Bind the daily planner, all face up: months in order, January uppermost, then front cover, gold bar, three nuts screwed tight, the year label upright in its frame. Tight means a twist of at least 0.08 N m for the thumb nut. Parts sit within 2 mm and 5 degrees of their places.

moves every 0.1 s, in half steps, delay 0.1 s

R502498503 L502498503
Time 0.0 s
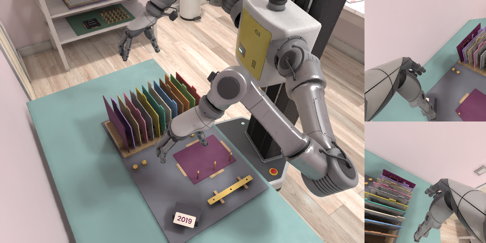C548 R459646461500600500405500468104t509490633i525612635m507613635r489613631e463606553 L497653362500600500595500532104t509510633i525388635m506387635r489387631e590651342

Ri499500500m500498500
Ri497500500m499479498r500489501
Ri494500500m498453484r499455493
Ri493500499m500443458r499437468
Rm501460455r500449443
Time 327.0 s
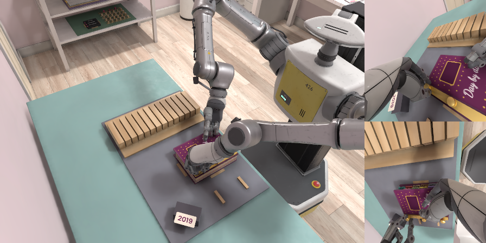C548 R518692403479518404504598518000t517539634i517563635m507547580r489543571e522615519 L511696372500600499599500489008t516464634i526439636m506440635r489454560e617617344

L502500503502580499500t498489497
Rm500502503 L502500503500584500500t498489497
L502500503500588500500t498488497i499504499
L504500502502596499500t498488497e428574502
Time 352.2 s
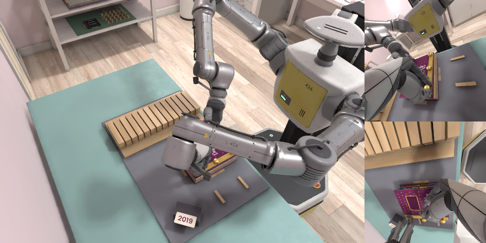C548 R518692403479518404504598518000t517539634i517563635m507547580r489543571e522615519 L512696372500600500449500414009t516466634i526442636m507440635r489454560e581651351

L501496502500480500500t500501500
L503498500500460500500
L503498500500432500500t500501500i500499500m500499500e553486454
L501498502501406502500i500499500m500498500
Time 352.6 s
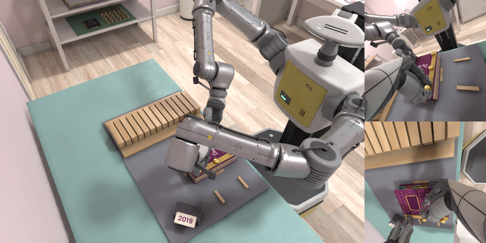C548 R518692403479518404504598518000t517539634i517563635m507547580r489543571e522615518 L512696372500600500463500407013t515469634i526441636m507438636r489454560e584650348

L500496500501392502500t499504500i499494500m500494500r500501501e595466440
L502496499501390502500t499506500i499489500m500491500r500502505
L502498499501394502500t499504500i500489500r500501506e588446469
L500498500501402504500t500501500r500501506
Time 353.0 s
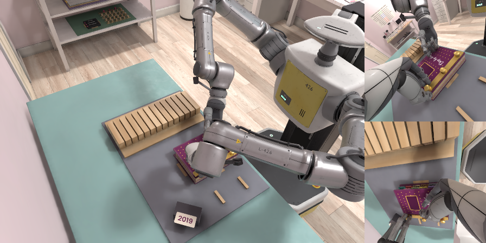C548 R518692403479518404504598518000t517539634i517563635m507547580r489543571e522615519 L511696372501600499535499406023t515472634i525435636m507432636r489455562e602643336

L500498500501408504500t500498500i500498500r500501506e559430507
Rm500503502 L501498502501416504500i500500499
L503498500500420503500t500497500
L503498500500422503500r500500501e510412555
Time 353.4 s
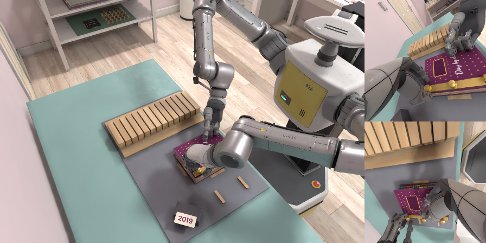C548 R518692403479518404504598518000t517539634i517563635m507547580r489543571e522615519 L511696372501600500586499449028t515473634i525429636m507428636r489456570e615628337

Rm499503503 L501500502500424503500r500500501e500428554
L501500502498422501500e490464534
L502500499500414500500
L500498497498406501500
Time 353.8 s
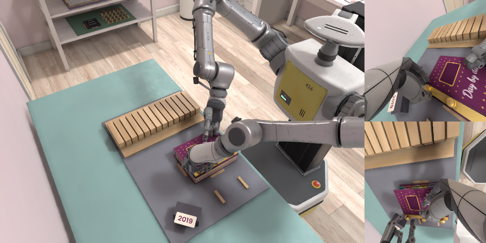C548 R518692403479518404504598518000t517539634i517563635m507547580r489543571e522615518 L511696372501600500600499504026t515471634i525429635m507428636r489456571e616614347

L499500498497398500500e444470562
L500500500497392500500
Rm500502504 L500498500497388500500e421474596
L502498499497386500500
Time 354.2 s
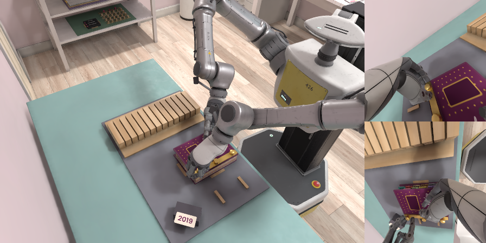C548 R518692403479518404504598518000t517539634i517563635m506547580r489543571e522615518 L511696371500600502572499570026t515470634i525429635m507428636r489456571e607609357

L503498500496386498500
L503500500498386497500e410518591
L503500500498386497500
Rm500503502 L502500503498386497500
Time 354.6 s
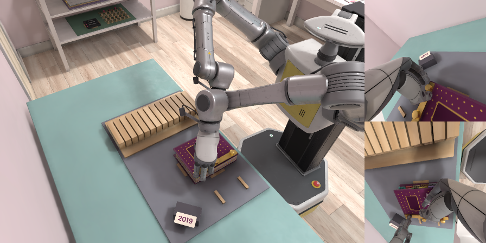C548 R518692403479518404504598518000t517539634i517563635m507547581r489543571e522615518 L512696371499600502496498600026t515470634i525429635m507428636r489456571e591608376

L502500503498396497500
L502502503499412496500
L503500500499440496500
L503500500500474497500e478522513
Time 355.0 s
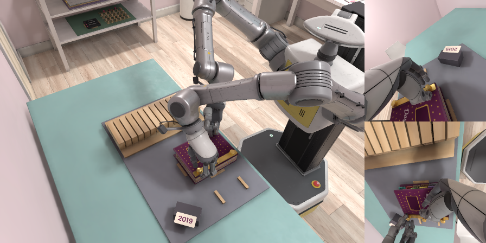C548 R518692403479518404504598517000t517539634i517563635m507547580r489543571e522615518 L512696371499600500429499570026t515470634i525429635m507428636r489456571e578617386

hold
hold
hold
Rm499503503
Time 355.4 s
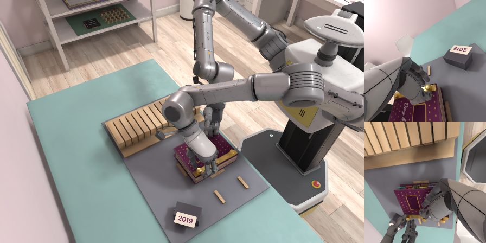C548 R518692403479518404504598517000t517539634i517563635m507547580r489543571e522615518 L512696372500600500421500562026t515470634i525429635m507428636r489456571e576619387

hold
L503500498
hold
L502500496500498500500
L502500499
Rm500503502
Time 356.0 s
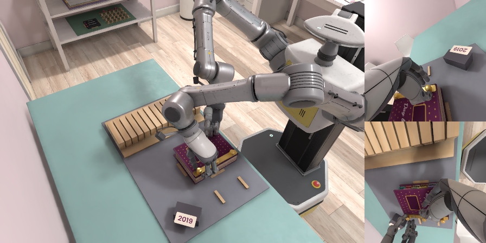C548 R518692403479518404504598517000t517539634i517563635m506547580r489543571e522615518 L512696371500600500421500561026t515470634i525429635m507428636r489456571e576619387

Lt500498500i500501500m500503499
Lt501495500i500504500m500506499
L501498502t501495500i500504500m500506500
Lt501495500i500504500m500505500
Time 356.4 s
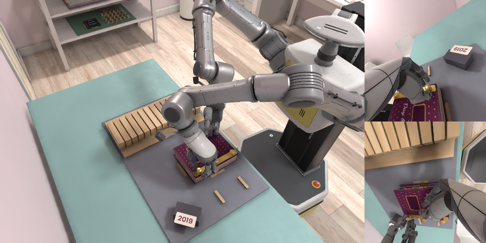C548 R518692403479518404504598518000t517539634i517563635m507548580r489543571e522615518 L512696371500600500421500561020t515468634i525431635m507432635r489456571e575619387

Rm499502503 Lt500501500i500504500m500505500
Li500504500m500505500
Li500505500m500505500
Rm500502503 Li500505500m500505500
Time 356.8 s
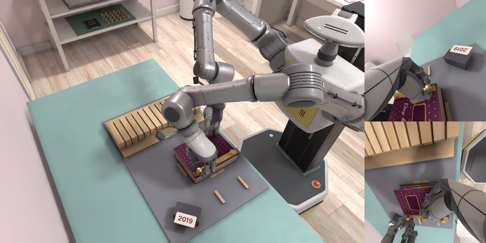C548 R518692403479518404504598517000t517539634i517563635m506547580r489543571e522615518 L512696371500600500421500561015t515468635i525436635m507438636r489456571e575619387

Li500505500m500501500
Lt500496499i500501499m500502499
Lt501492498i499502499m499503498r500500499
Lt501488497i499504498m499506497r500500497
L502498499500504500500t501492498m500504498
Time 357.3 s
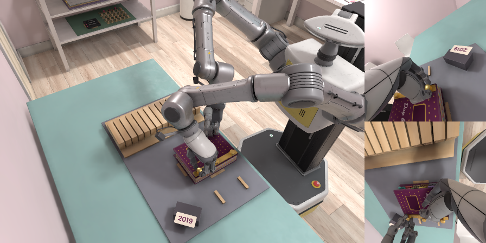C548 R518692403479518404504598518000t517539634i517563635m506547581r489543571e522615518 L512696371500600500421500561011t516466634i526438635m507440635r489456571e575619387

L502498499500524500500t500493498m500504498r500500497
L502498499500548500500t500493498r500500497
L502498499498578501500t500492498r500500497
L500498497500602503500t500491498m500505498r500500497e558454464
